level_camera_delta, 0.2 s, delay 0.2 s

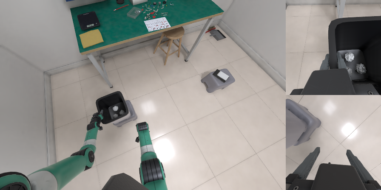R -1 858 27, 0 100 0, 87 0 -50, 80. L -388 881 178, -21 78 59, 91 -6 41, 20. Base. Camera 1338, 0 93 36, 100 0 0

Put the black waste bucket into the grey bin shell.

R500502500 L502502501500500499481 B500500500
